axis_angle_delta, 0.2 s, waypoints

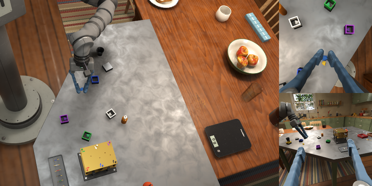R 455 -263 1031, 60 80 -7, 80 -59 11, 124. L 521 131 938, 31 -23 -92, -58 -81 0, 12. Camera 1018 -312 2192, -22 44 -87, 69 70 18

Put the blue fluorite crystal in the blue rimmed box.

right position: 0.0 0.0 0.0; rotation: -0.61 0.63 -0.48 0.1
left position: -2.0 6.2 -0.4; rotation: 0.28 0.51 0.81 1.1; gripper: 0.8
